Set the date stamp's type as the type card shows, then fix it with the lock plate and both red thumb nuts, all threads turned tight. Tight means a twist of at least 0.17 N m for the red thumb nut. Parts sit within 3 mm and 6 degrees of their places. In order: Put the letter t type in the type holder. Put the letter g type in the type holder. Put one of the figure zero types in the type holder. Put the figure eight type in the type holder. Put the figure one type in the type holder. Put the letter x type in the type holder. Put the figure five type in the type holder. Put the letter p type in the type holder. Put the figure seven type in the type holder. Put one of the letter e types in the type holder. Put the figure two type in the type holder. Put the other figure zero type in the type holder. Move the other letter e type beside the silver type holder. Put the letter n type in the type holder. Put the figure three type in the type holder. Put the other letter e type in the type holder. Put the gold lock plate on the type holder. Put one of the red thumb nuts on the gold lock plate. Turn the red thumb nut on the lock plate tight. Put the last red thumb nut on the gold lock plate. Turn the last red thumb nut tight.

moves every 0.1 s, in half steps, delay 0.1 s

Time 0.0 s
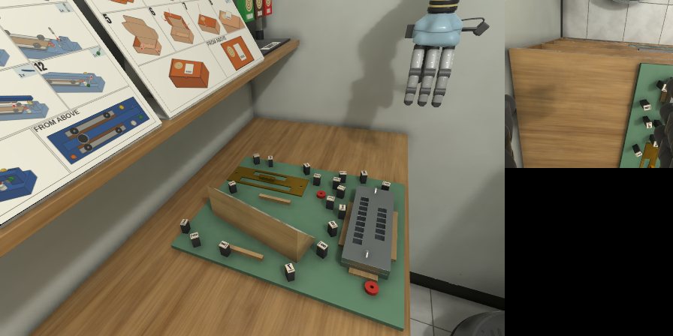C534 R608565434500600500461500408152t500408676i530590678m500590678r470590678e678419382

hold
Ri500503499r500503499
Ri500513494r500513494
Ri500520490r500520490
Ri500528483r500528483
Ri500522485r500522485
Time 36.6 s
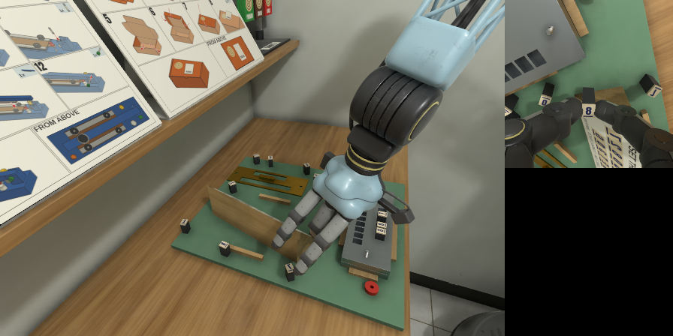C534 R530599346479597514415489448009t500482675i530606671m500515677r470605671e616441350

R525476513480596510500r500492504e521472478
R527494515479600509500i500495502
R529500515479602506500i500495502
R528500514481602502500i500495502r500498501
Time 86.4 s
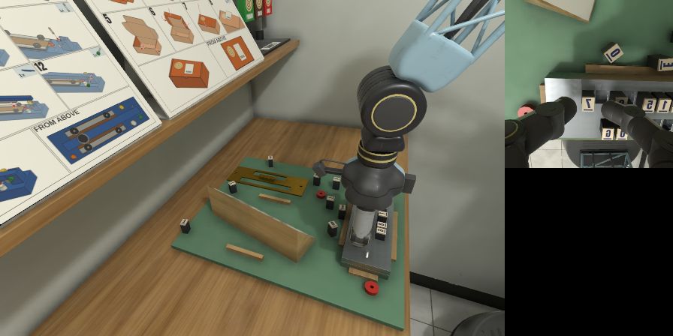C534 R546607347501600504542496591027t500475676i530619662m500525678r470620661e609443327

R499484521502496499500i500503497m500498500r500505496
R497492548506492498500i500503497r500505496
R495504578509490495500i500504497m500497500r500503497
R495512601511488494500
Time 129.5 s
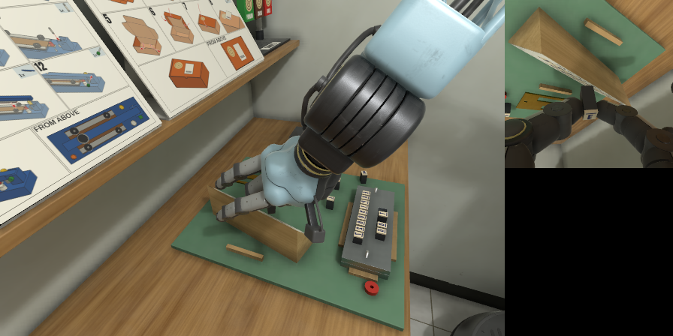C534 R509585344470582549405476481010t500482676i530594676m500515677r470596676e608446331

R613572453500494490500
R587592465499494493500
R552600480
R524592492
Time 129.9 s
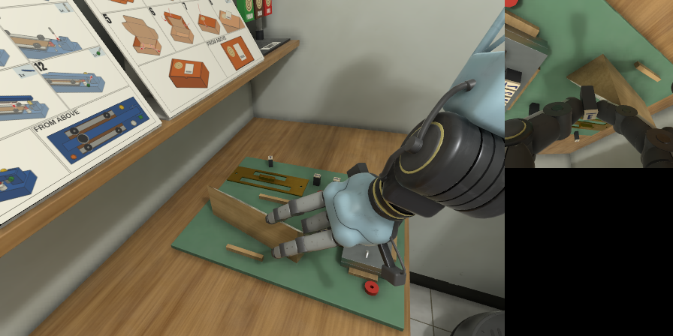C534 R527602337470583548405480476010t500482676i530594676m500515677r470596676e606447325

R507568499
R503546500
R502524499e486518505
Re495508509
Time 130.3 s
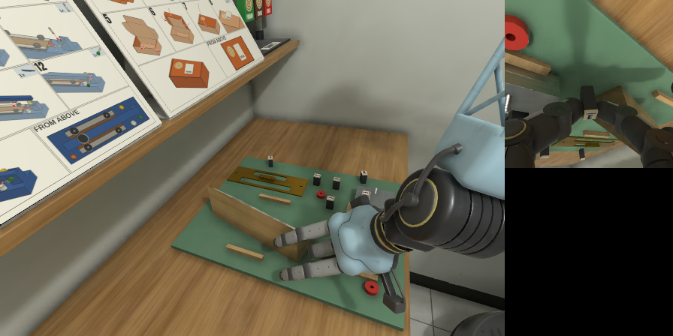C534 R528613336471583548405481477010t500482676i530594676m500515677r470595676e601454323

hold
hold
R500498500
hold
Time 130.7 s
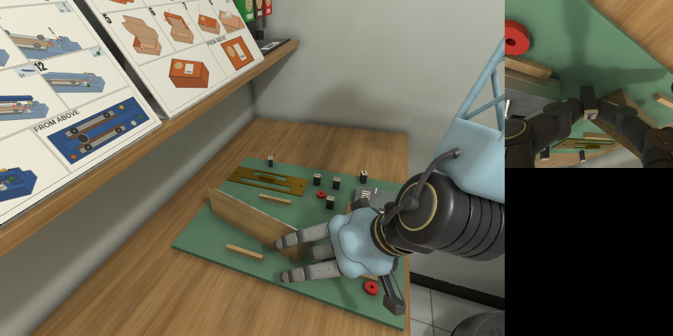C534 R528613337471583548405480477010t500482676i530594676m500515677r470595676e601454324

hold
hold
R498500501
hold
hold
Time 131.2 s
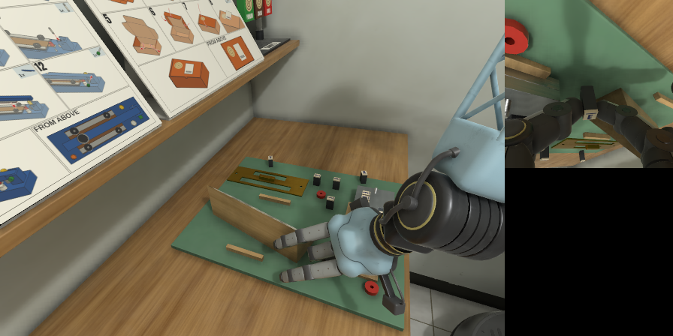C534 R528613337471583548405480477010t500482676i530594676m500515677r470596676e601454324

hold
R502500499499500498500
R500504500498500497500
R500506503496500495500
R500508503
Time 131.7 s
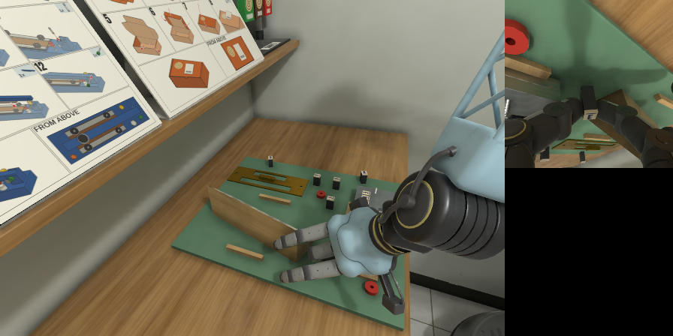C534 R528613337472584547404482477010t500482676i530594676m500515677r470595676e601455326

R501510502
R502512499
R502498499
hold
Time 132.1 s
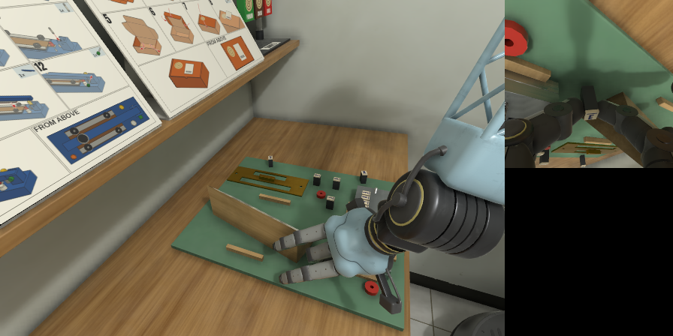C534 R528614337473584546404482477009t500484675i530594676m500516677r470596676e600456326

hold
hold
hold
hold
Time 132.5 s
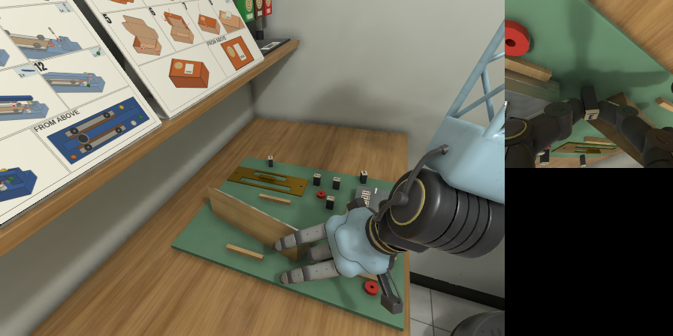C534 R528614337473585546404482477010t500483675i530594676m500516677r470595676e601455326

hold
Rt500504499m500495499
R501498502t500501500m500499500
Rt500499500m500501500
hold
Rt500499499m500500499
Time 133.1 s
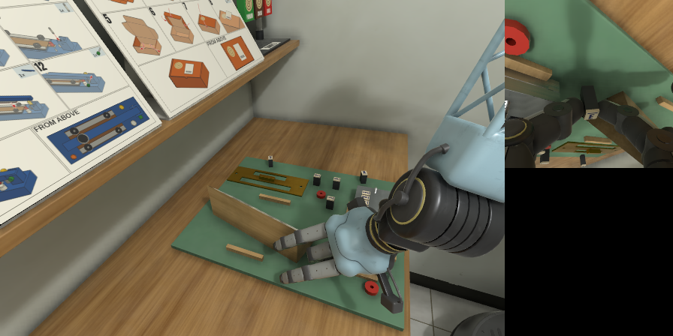C534 R528614337473585546404482477012t500483676i530594676m500518678r470595676e601455326

Rt500498500m500501500
Rt500494500i500502499m500505500r500502499
R500500500t500491500i500515492m500506500r500515492
Rt500490500i500520489m500504500r500517491
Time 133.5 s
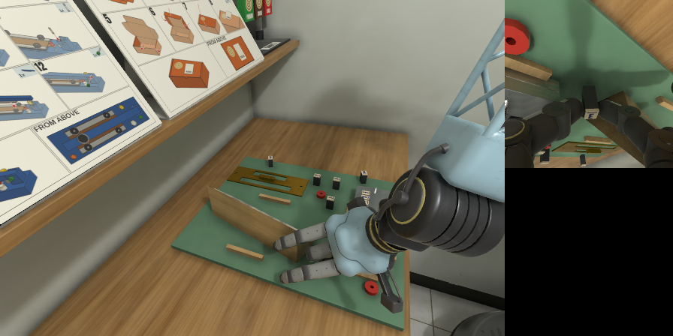C534 R528614337473584546404482477015t500482675i530595676m500520678r470596676e601455326

Rt500490501i500517490m500501500r500516490
R503494500t500491501i500514490r500515489
R504480499t500491502i500511491r500512490
R503462500498508504500t500492502i500509493r500509493
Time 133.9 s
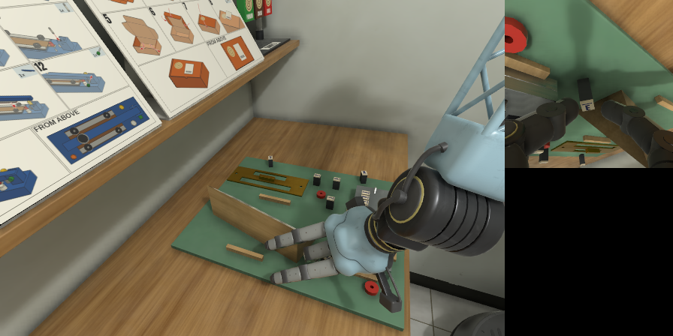C534 R528613337473584546404482477024t500476674i530615665m500523678r470615665e601454326

R500440500493520511500t500496502r500505496
R500442500488538520500t500502500i500503498
R500458500479558529500t500505500
R500482500471576535500e512486509
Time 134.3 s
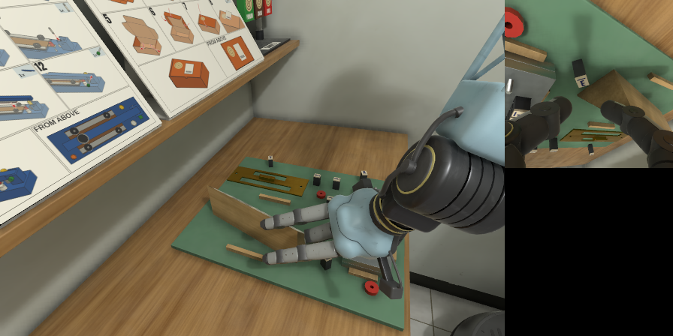C534 R528602337474585546404472496030t500470676i530625657m500523678r470625657e607446326

R497494502463586534500
R498500504456592529500
R496502505450594521500
R498510504449592509500e500516588
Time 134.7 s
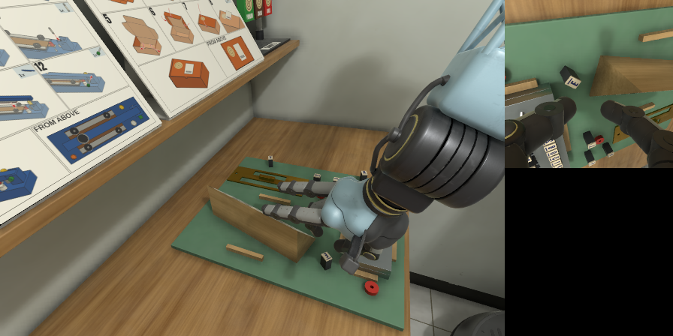C534 R528601337479590539425460552026t500474676i530625657m500523678r470625657e608445330

R496522508449586499500e493534612
R498528507454574493500e489546610
R496526505464552490500e490544589
R500518500475530491500
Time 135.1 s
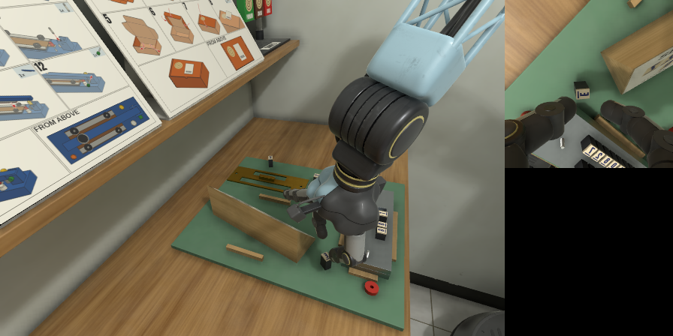C534 R528605338494599515473484595025t500474676i530625657m500523678r470625657e607451349

hold
R500502500496502498500
hold
hold
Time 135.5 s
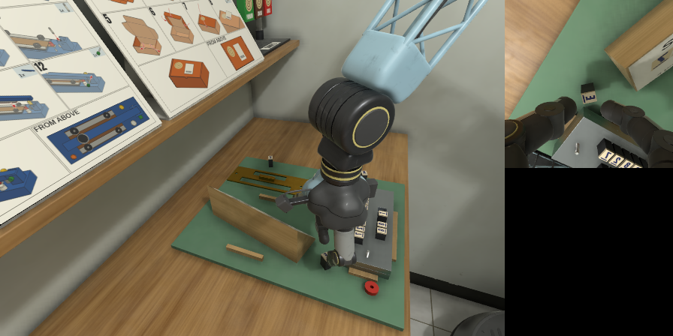C534 R528607337499600504486495599025t500474676i530625657m500523678r470625657e606455356

R508492514500502500500
R519482528
R535478554500506500500
R549482579500508500500
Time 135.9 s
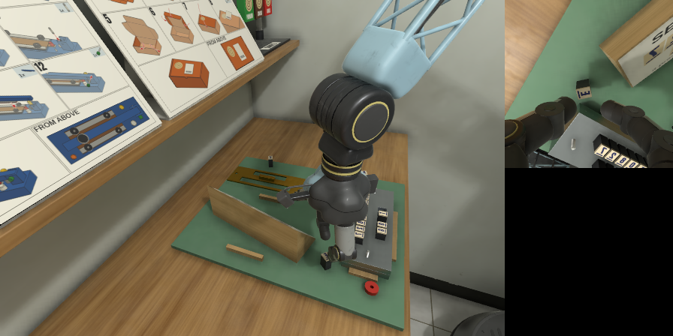C534 R530605341499600505487495599025t500474676i530625657m500523678r470625657e610452359

R559490599500510500500e545472551
R564496605500510500500e547476557
R566500608500510500500e546480556
R565500607500512500500e545482551
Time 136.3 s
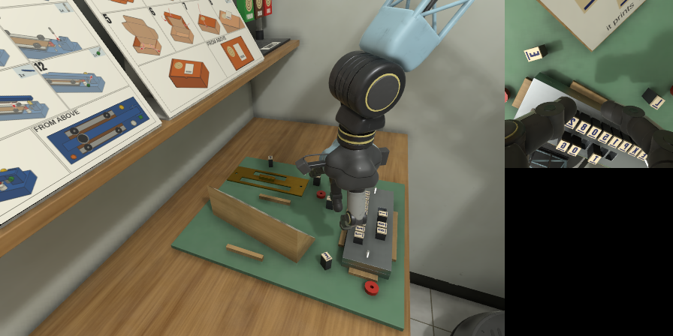C534 R540603358499600505493495600025t500474676i530625657m500523678r470625657e617447367

R565500606500512500500e546484550
R566500608500512497500e546488550
R566500608500510497500e548490552
R565502607500510500500e546492550
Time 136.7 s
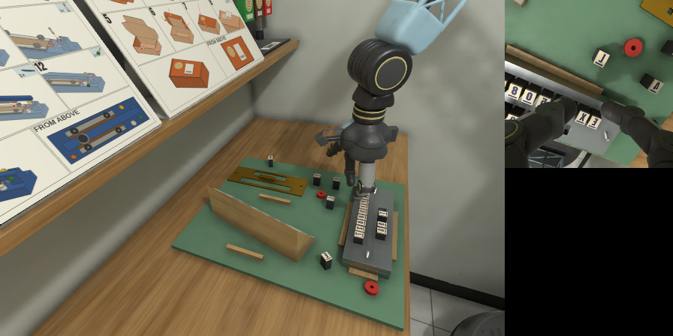C534 R553603380500600505502495600025t500474676i530625657m500523678r470625657e626444377

R563510601500510500500e540500548
R557518590500510500500e532506544
R539520566e519510534
R525516542502504499500e509510521
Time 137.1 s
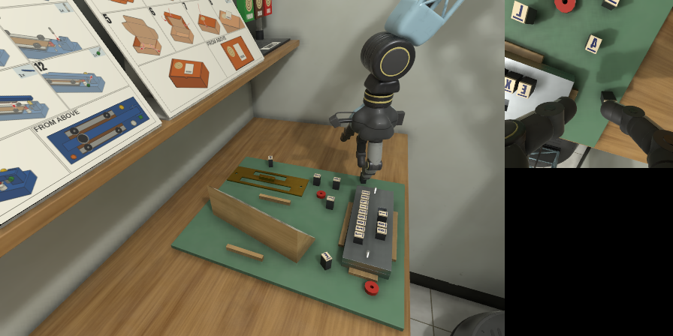C534 R567605403500600504509496599025t500474676i530625657m500523678r470625657e636444389

R512508519e503506508
Re500502500
hold
R500500500
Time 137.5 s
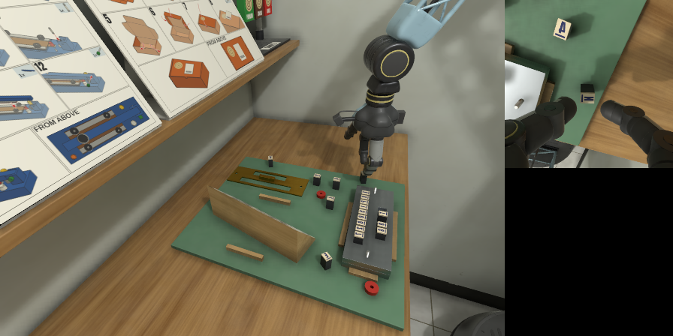C534 R569607407501600505510495599025t500474676i530625657m500523678r470625657e637445390

hold
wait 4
R500512497
R499526496
R499532498
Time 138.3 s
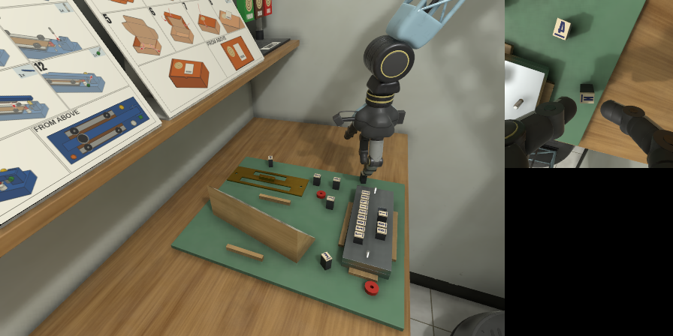C534 R569608407501600505510495599025t500474676i530625657m500523678r470625657e636445390

R499528498
R503520500
R501514502
R500508500
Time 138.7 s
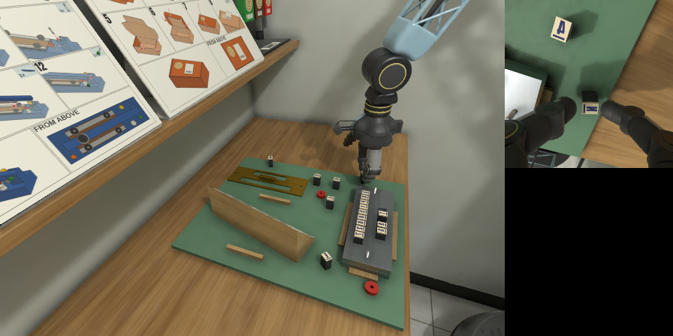C534 R569614406501600505510495599025t500474676i530625657m500523678r470625657e632449391

hold
hold
hold
Rt500502500
